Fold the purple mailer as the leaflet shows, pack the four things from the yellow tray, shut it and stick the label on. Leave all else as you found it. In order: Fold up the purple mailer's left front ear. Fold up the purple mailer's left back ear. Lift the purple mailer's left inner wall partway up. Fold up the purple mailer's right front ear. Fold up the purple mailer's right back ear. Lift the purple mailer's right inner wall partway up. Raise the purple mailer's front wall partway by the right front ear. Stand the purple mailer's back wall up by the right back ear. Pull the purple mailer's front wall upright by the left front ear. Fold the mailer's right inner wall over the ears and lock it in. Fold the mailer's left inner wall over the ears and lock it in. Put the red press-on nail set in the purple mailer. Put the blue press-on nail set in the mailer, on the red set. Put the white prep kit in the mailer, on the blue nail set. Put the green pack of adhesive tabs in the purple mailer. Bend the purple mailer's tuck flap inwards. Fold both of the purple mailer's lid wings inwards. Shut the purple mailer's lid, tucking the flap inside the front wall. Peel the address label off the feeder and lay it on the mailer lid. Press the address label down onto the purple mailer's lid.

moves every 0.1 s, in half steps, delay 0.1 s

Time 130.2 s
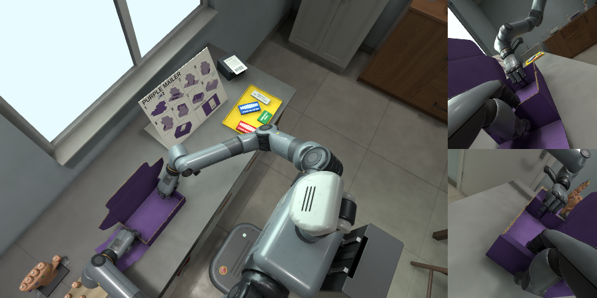C564 R462803338502600502443503418008t516535622i525559624m506560623r486559620e558743379 L431800291520593532465537414000t517459623i524446625m506455564r486457557e483750212

R497504508483502513500
R499502508483502513500
R497502508483500513500t504525489
R496500507483500511500
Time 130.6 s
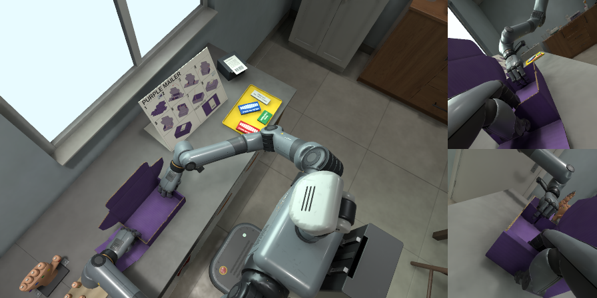C564 R462802339492599490444487418006t516537621i525560624m506561623r486561620e563746380 L431800291520593532465537414000t517459623i524446625m506455564r486457557e484751212

Rt504523490i498480491m500491496r500493498
R495502502
hold
hold
L501524498
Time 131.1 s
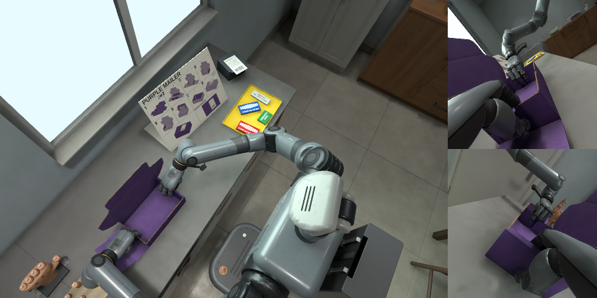C564 R462802339489598484444481419006t516538621i525560624m506561624r486561621e564747380 L431800291520593532465537414000t517459623i524446625m506455564r486457557e484750212

L501522498
R495502502t503522491r500492497 L499520497
L499516497
L499514497
